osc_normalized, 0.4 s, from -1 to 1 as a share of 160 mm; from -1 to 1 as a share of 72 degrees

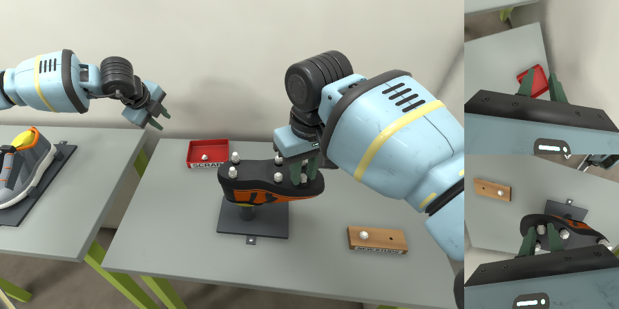R 509 -84 213, 0 0 -100, -79 61 0, 24. L 544 360 153, 41 9 -91, 91 -3 41, 30. Base. Camera 168 -192 638, 54 44 -72, 56 -82 -9

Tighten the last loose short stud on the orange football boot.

[0.000, 0.001, 0.002, -0.002, -0.003, 0.697, 0.57, 0.000, 0.000, 0.000, 0.000, 0.000, 0.000, 0.46, 0.000, 0.000, 0.000]
